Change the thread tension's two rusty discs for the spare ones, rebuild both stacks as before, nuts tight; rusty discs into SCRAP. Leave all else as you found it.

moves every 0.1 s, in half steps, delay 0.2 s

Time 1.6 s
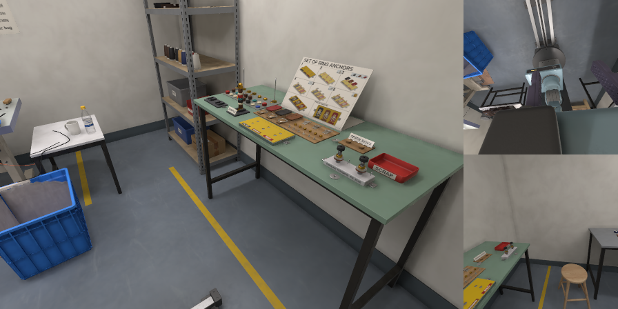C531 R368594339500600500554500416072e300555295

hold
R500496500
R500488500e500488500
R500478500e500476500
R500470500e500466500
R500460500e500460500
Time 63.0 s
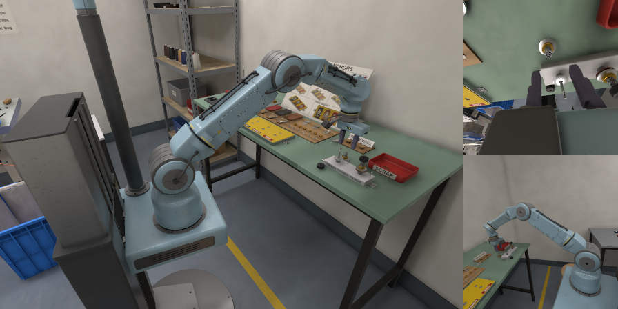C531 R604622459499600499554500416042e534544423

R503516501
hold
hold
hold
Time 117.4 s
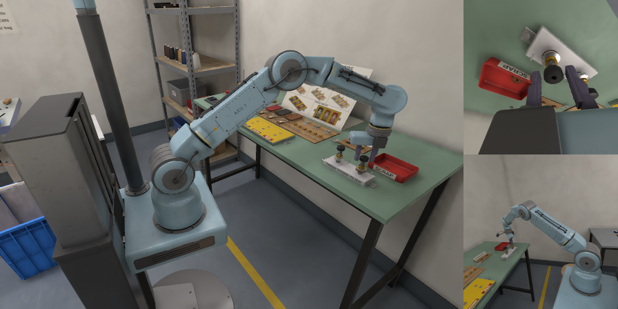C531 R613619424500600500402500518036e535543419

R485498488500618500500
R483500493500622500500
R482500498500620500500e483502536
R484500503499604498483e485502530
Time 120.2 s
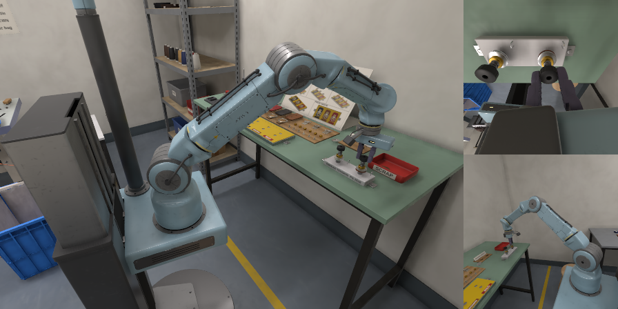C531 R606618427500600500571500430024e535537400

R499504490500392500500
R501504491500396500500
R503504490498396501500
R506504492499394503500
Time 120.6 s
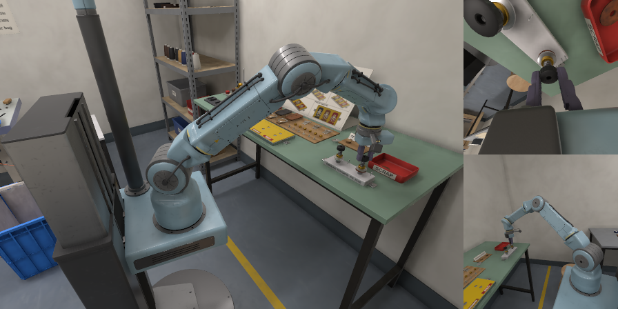C531 R605618424501600500600499504024e536538393

R506504492499394503500
R508504493501396502500e514520472
R509504495499400503500e520532459
R508504497499424503500e520536459
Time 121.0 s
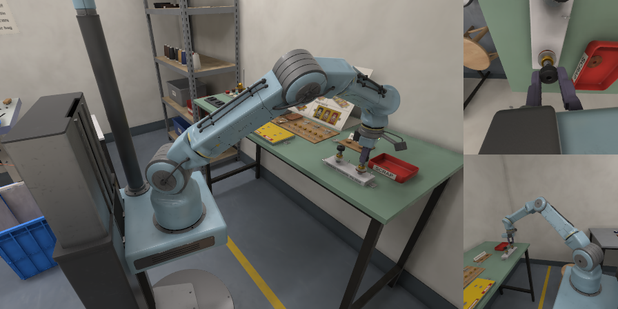C531 R607618422501600500560499580024e537540387

R504504499501462502500e513522476
hold
hold
hold
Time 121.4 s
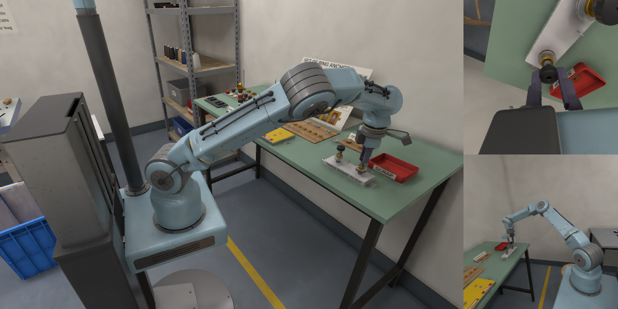C531 R608618421501600500520500598024e540545380

R499504498498500501512
R497504497498508501500
R492504496501542502500e487480524
R487500498503580501500e479466537
R485498505500598500500e481470532
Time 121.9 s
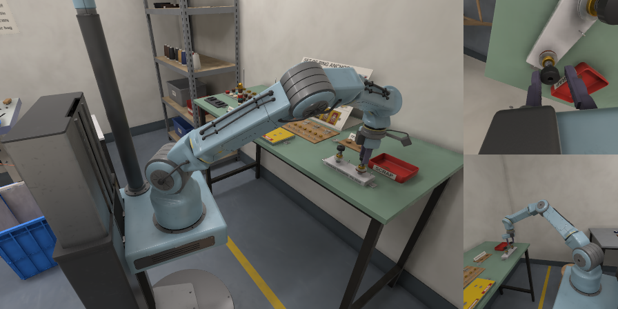C531 R608619421500600500526500597036e540545380

R490498508499598498500
R491500511499600498500
R493500515500602500500
R494500515500606500500
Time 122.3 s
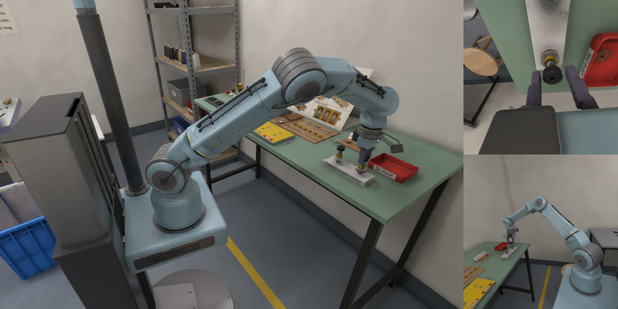C531 R605619422500600500582500557036e537539387

R499500515500606500500
R501498516500606500500
R506500517500608500500
R509500514500608500500
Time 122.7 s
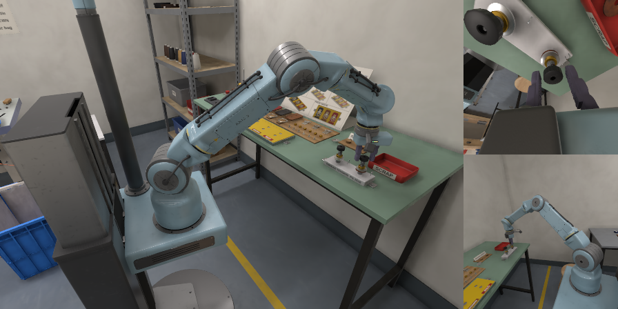C531 R604618425500600500598500481036e535537394

R511500513500610500500
R514500510500612500500
R515500507498612501500
R518500504498616501500
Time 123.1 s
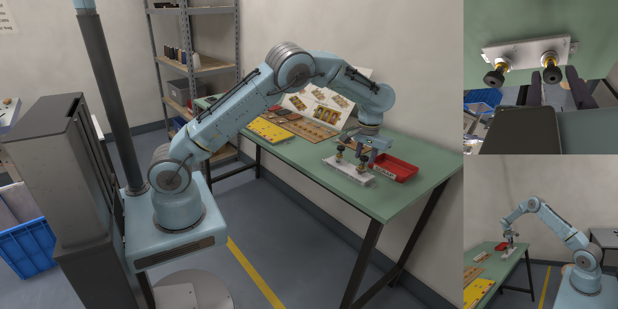C531 R606618428500600501554501416036e535537402

R517502500499614498500e504512524
R518500496499618498500
R516500492500620500500
R514500491500620500500
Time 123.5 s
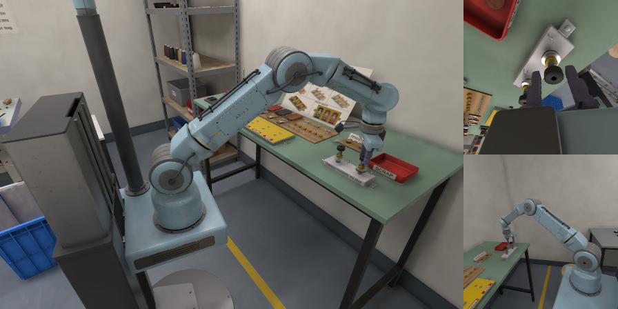C531 R610619429500600500471500404036e535540409

R512500485500620500500
R509500482500620500500
R504500482499618498500
R500500481499620498500
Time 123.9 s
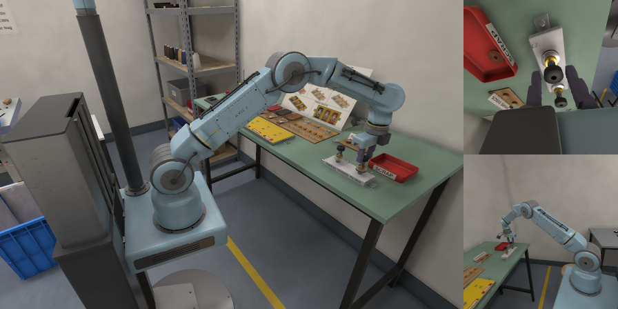C531 R613618426500600500407500463036e536542414

R496500482500620500500
R492500484502622499500
R487498486499618498500
R485498488499620498500
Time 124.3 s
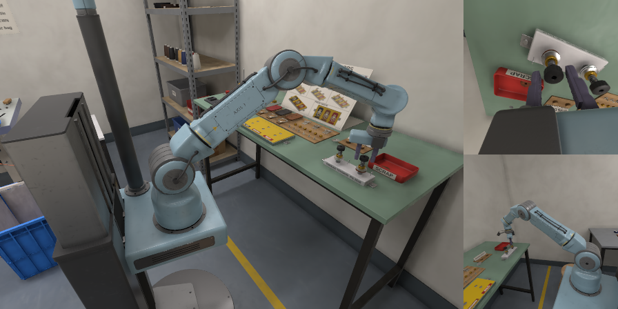C531 R613619422500600500413500550036e535543420

R483500493500622500500
R482500498502620499500
R484500503500600500483e487502530
R494502506500556500500
